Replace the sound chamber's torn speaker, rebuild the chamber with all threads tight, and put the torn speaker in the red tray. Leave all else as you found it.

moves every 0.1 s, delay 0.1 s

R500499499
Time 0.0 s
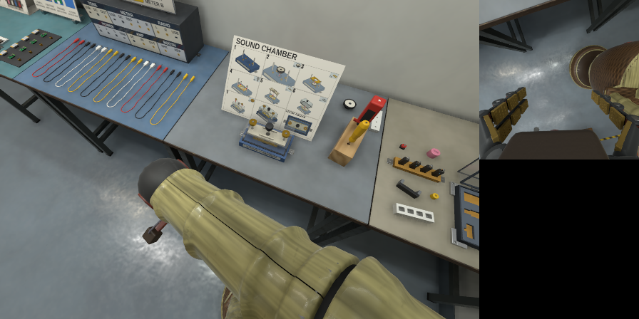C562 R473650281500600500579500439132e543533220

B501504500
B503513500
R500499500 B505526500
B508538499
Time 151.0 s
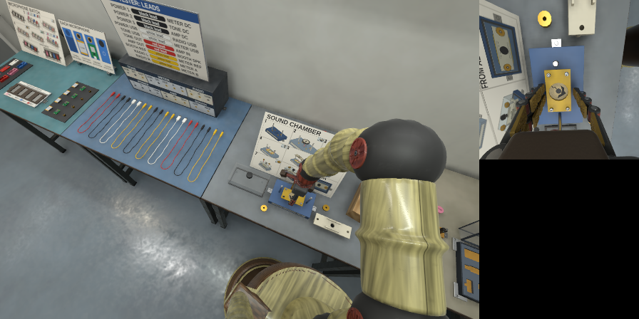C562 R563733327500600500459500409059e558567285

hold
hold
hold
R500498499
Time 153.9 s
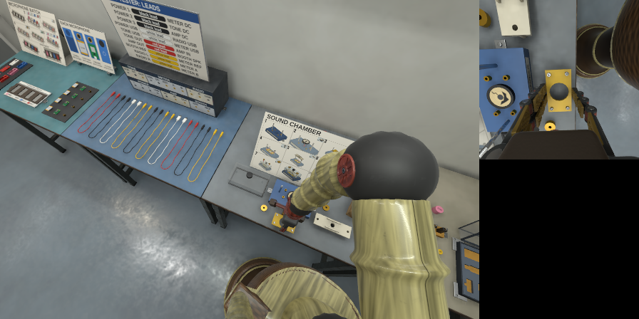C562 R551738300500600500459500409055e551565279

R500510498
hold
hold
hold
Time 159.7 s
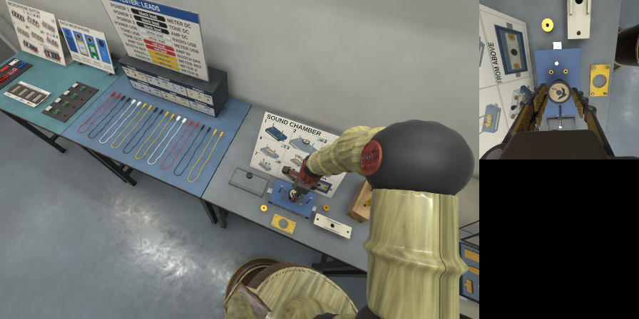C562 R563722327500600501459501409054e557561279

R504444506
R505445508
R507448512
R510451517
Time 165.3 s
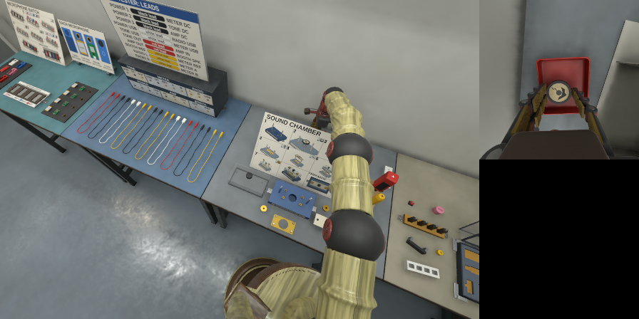C562 R601737414500600500480500402059e576625319

hold
hold
R500494498
R500489498
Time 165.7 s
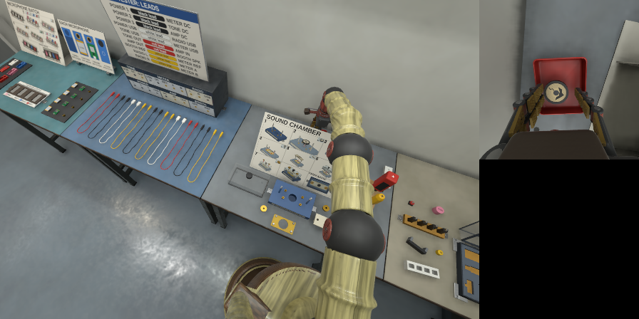C562 R601737414500600500480500402070e576625319

R501483497
R502479495500501500500
R507478493
R513482490500501500500
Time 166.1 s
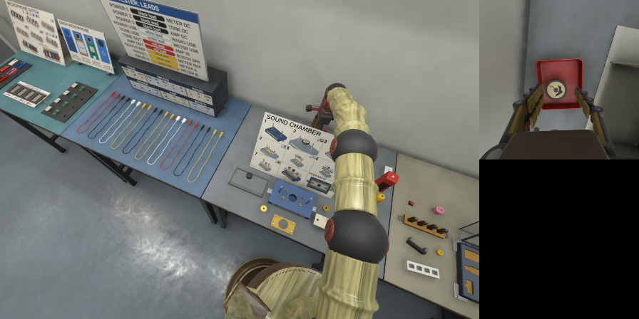C562 R601731413500600501479501402070e576620318

R519487486500502501500
R524492482500503501500
R530496478500503500500
R537500475500504499500
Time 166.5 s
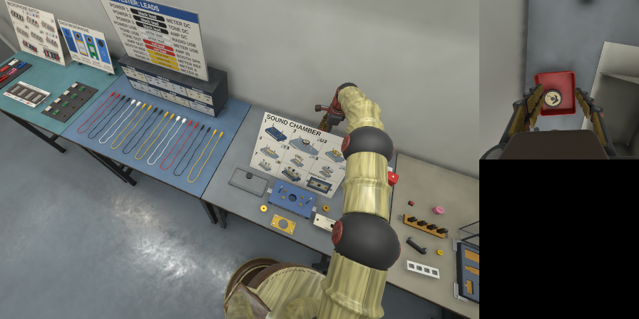C562 R611727408500600501476501403070e580613316

R540503472499504500500
R542503471499505500500
R543503471500505500500
R543504471500505500500
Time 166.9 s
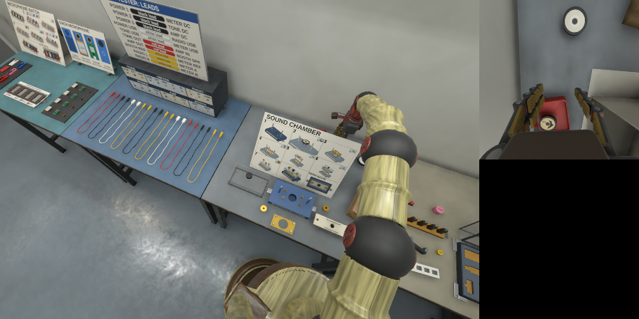C562 R628729396500600500470500405070e589610311

R543504470500505500500
R543503471500505499500
R541503472500504499500
R537504474500503499500
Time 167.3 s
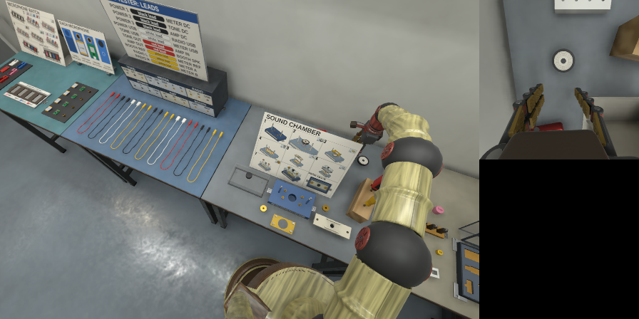C562 R647731385500600500463500407070e599608305

R531503478500503500500
R522501484
R513499490
R505498495
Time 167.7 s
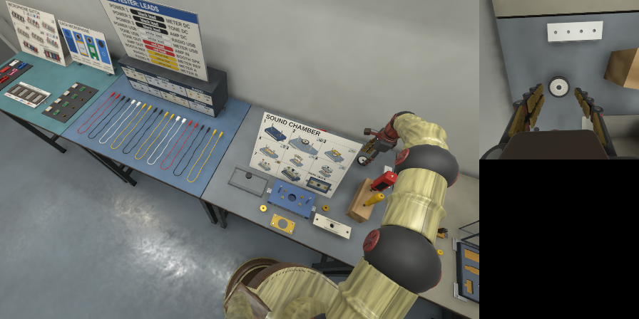C562 R658733377499600501460500408070e606610301

hold
hold
hold
hold
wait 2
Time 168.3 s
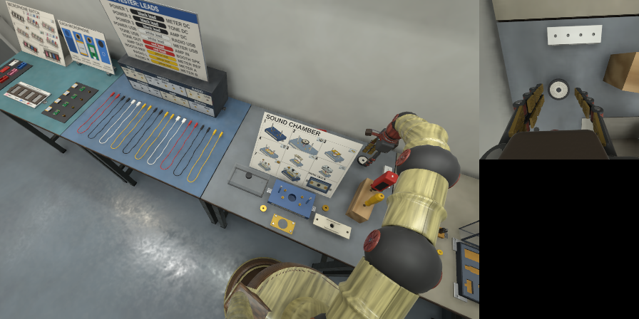C562 R659733376500600500460500408070e607610300

R498504498500501500500
R498510499
R498512499
R499509499
R500503499
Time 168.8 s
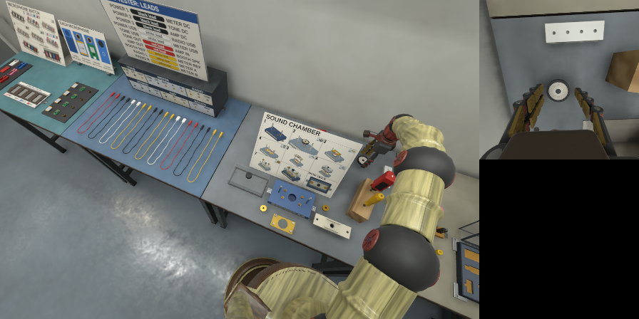C562 R659737376500600500459500409070e608613301

hold
hold
hold
R500499498500500500476
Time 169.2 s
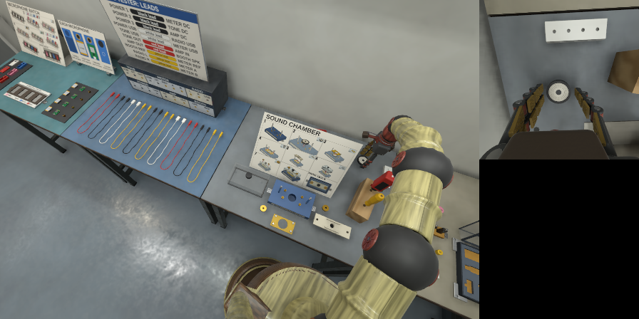C562 R659738377500600500459500409070e608614301

hold
hold
hold
hold
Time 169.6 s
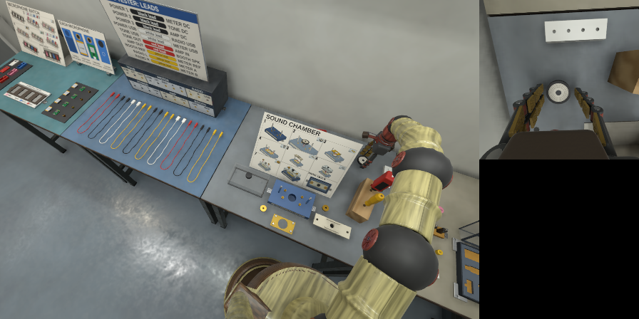C562 R659738377500600500459500409068e608614301

hold
hold
hold
hold
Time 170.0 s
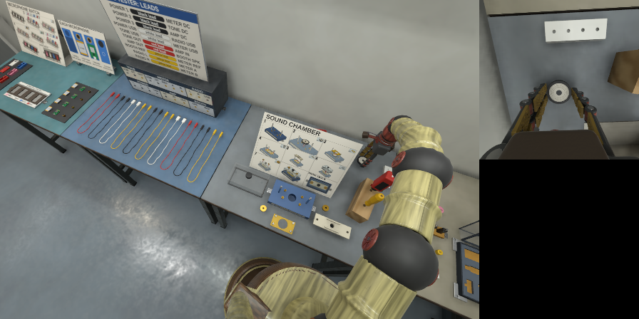C562 R659738377500600500459500409054e608614301

hold
R499497499
R499492498500500500490
R500484498
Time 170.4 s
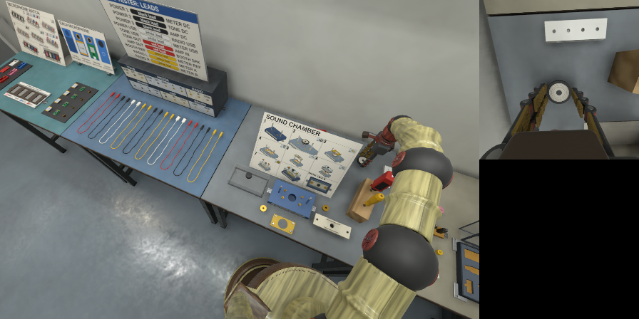C562 R658738377500600500459500409054e607614301

R499473497
R497464495
R494461491
R492462488
